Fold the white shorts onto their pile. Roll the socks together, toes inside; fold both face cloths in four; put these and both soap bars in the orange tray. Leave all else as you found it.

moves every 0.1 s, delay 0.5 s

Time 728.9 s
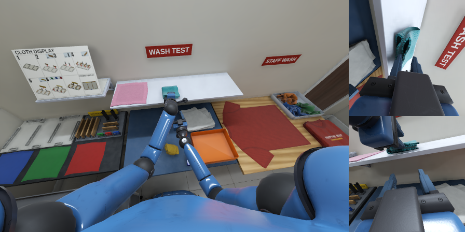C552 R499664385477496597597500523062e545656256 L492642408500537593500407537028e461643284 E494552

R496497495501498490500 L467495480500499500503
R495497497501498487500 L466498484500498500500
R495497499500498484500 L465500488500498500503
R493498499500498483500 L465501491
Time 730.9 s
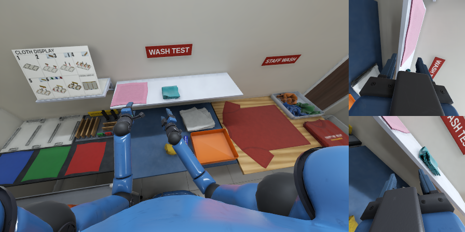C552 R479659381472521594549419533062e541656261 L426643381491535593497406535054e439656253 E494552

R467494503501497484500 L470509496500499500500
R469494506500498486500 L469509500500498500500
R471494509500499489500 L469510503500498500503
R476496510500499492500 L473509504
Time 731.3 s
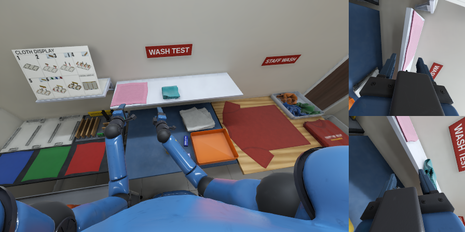C552 R466656381476528593526410534062e533654268 L414645379489535593496406535057e438656252 E494552

R482497509500499494500 L480507504500499500500
R491498504 L490503503
R498499500
R501499499
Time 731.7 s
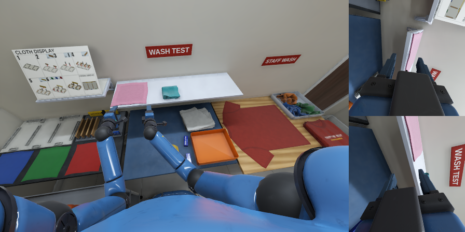C552 R452654383480532592502406533062e521649275 L400649378488534593495406534057e436655253 E494552

hold
hold
hold
hold
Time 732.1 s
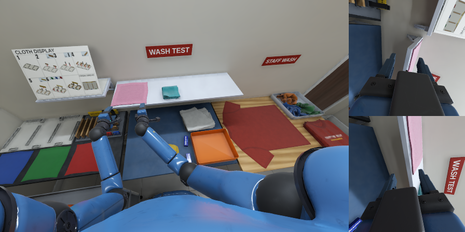C552 R444653386482534592493406533062e514644280 L392652379487534593495406534060e433655256 E494552

hold
L500500500
R500500501 L500500502
R500500504 L500500504
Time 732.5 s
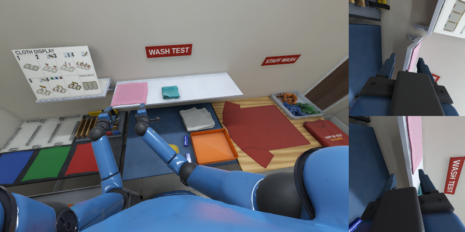C552 R444652386482534592494406533062e513644280 L391652380486534593495406534060e433655256 E494552

R500500505 L500501505
R499501505 L500501506
R499501505 L500500506
R500501505 L500500505
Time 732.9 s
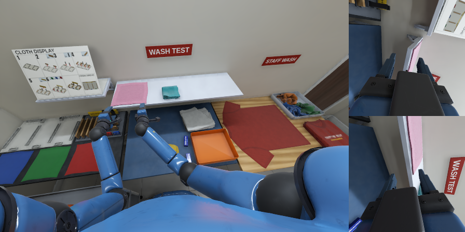C552 R444652386482534592493406533062e514644280 L391652380486534593495406534060e433655256 E494552

R500501505 L500501505
R500500504 L499501505
R500500504 L499500505
R499501505 L500500505
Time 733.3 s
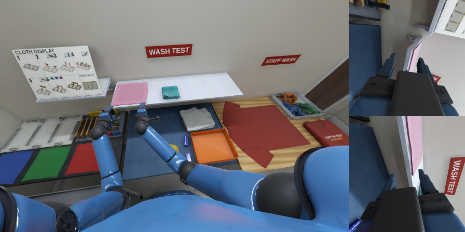C552 R443653388482534592494406533062e513644281 L391653382486534593495406534060e432654258 E494552

R499501505 L500501505
R500501505 L500501505
R500501505 L500501505
R500501505 L500501505
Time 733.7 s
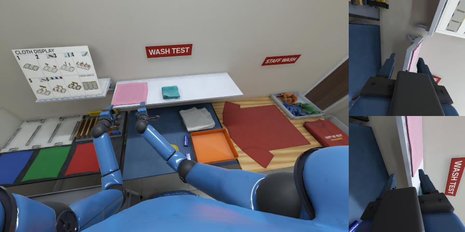C552 R443653391482534592493406533062e512643283 L391653384486534593495406534060e432654260 E494552

R499501505 L500501505
R499501505500499500500 L500501505
R500501504 L499501505
R500501504 L499501505
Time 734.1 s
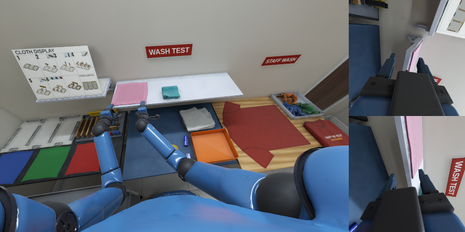C552 R443654393482534592494406533062e512642284 L391654387486534593495406534060e431653261 E494552

R500501505 L500501505
R500501505 L500501505
R499501505 L500501505
R499501505 L499501505500500501500
